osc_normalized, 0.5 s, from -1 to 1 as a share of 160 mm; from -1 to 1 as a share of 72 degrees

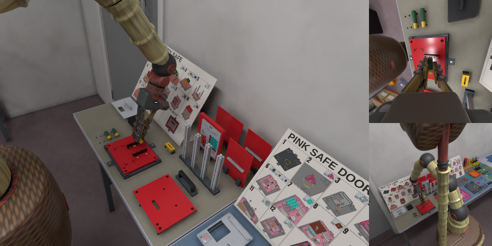R 506 72 876, -40 -4 -92, 92 -2 -40, 12. Base. Camera 207 -564 1514, 48 60 -63, 81 -58 7

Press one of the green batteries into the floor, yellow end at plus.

[0.030, -0.039, -0.069, -0.001, 0.015, -0.004, 1.00, 0.000, 0.000, 0.000]
